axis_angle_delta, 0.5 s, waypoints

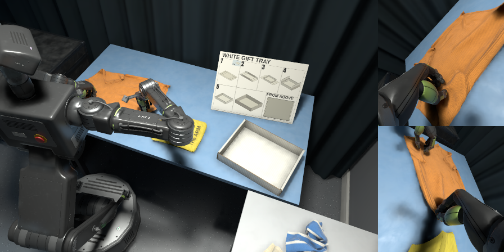R 314 -291 881, -6 -9 -99, 75 65 -11, 0, tips 12 43 124, 21 50 125, 1 52 126, -12 47 122, -27 49 109. L 366 21 833, 2 -1 -100, -92 38 -3, 15, tips 15 -34 124, 21 -65 125, 4 -63 125, -12 -61 121, -27 -63 109. Base. Camera -549 -674 1892, 62 11 -78, 20 -98 1

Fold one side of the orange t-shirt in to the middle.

right position: 0.0 0.0 0.0; thumb: 0.8 3.5 -1.9; index: -0.3 -2.0 -1.0; middle: 0.4 -1.2 -0.7; ring: 0.0 0.0 0.0; little: 0.0 0.0 0.0
left position: 0.6 -0.2 1.3; rotation: 0.46 0.89 0.01 1.2; gripper: 2.1; thumb: 0.0 0.5 0.1; index: 0.0 0.0 0.1; middle: 0.0 -0.2 0.1; ring: 0.0 -0.5 0.0; little: 0.0 -0.5 0.0
base: 0.0 0.0 0.0
